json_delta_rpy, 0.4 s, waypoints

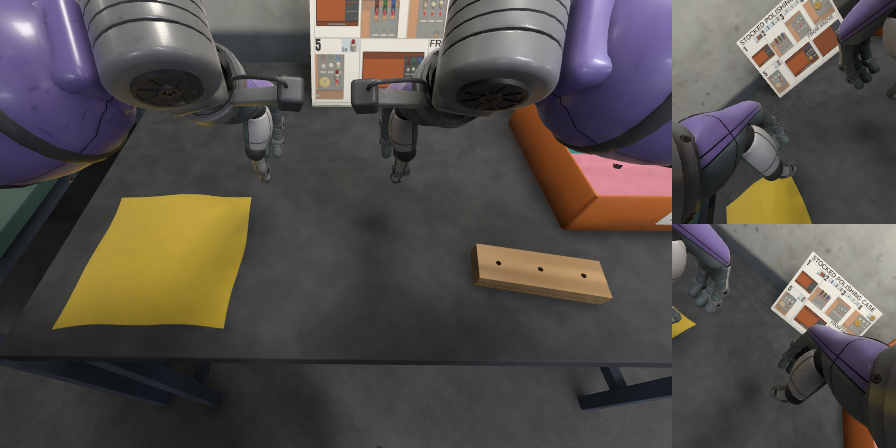R 480 -77 157, 0 0 -100, 100 8 0, 29, tips 15 25 125, 21 69 125, 4 69 126, -13 70 121. L 480 88 157, 0 0 -100, -100 9 0, 29, tips 15 -25 124, 21 -69 126, 4 -69 125, -13 -69 121. Base. Head 0 54. Camera 172 0 439, 59 0 -81, 0 -100 0

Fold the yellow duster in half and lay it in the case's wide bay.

{"right": {"position": {"x": 0.8, "y": 0.1, "z": -0.5}, "rotation": {"roll": -0.3, "pitch": 0.5, "yaw": 0.0}, "grip": 0.30, "thumb": {"thumb_x": 0.0, "thumb_y": 0.1, "thumb_z": 0.0}, "index": {"index_x": 0.8, "index_y": -0.8, "index_z": -0.7}, "middle": {"middle_x": 0.0, "middle_y": -0.1, "middle_z": 0.0}, "ring": {"ring_x": 0.0, "ring_y": 0.1, "ring_z": 0.0}}, "left": {"position": {"x": 1.0, "y": 0.4, "z": -1.0}, "grip": 0.30, "thumb": {"thumb_x": 0.2, "thumb_y": 0.1, "thumb_z": -0.5}, "index": {"index_x": 0.0, "index_y": 0.1, "index_z": 0.0}, "middle": {"middle_x": 0.0, "middle_y": -0.2, "middle_z": -0.4}}, "base": {"forward": -1.0, "left": 64.2, "turn_left": 0.0}, "head": {"pan": -0.1, "tilt": -0.1}}
